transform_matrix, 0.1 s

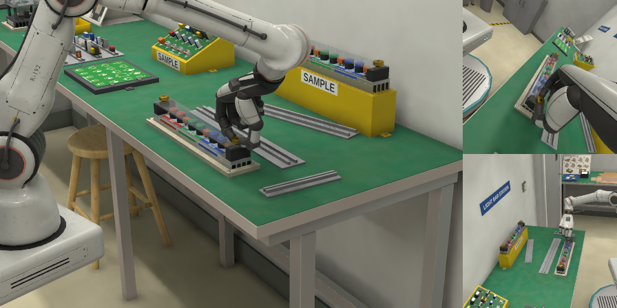R 487 -210 57, 5 5 -100, 17 98 6, 6, tips 25 46 153, 25 85 155, 9 62 100, -14 57 89, -30 57 81. Base. Camera -588 -1281 688, 64 66 -39, 71 -71 -3
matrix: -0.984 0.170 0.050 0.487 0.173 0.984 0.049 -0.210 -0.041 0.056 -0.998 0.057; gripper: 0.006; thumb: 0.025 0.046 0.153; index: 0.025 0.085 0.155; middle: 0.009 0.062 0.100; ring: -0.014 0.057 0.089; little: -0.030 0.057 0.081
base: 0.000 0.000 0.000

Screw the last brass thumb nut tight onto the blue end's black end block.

matrix: -0.930 0.364 0.056 0.488 0.366 0.930 0.032 -0.211 -0.040 0.050 -0.998 0.059; gripper: 0.000; thumb: 0.026 0.055 0.151; index: 0.027 0.076 0.152; middle: 0.009 0.062 0.097; ring: -0.014 0.058 0.085; little: -0.029 0.057 0.078
